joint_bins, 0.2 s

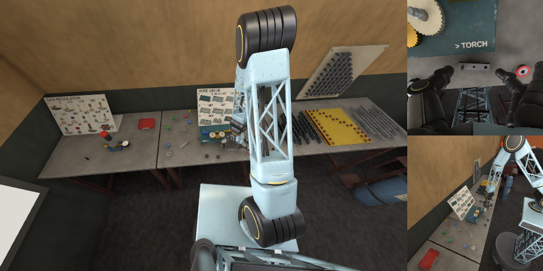R joints -17 40 -13 132 42 11 53, 520 40 902, 0 -1 -100, 4 -100 1, 94, tips 0 -60 176, 30 124 157, 0 57 178, -30 125 157. Torso joints 631. Base. Camera 11 209 1771, 56 4 -83, 7 -100 0

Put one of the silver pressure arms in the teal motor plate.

134 133 135 126 130 122 125 157 128 128 128 128 128 128 128 128 128 128 128 128 128 128 128 128
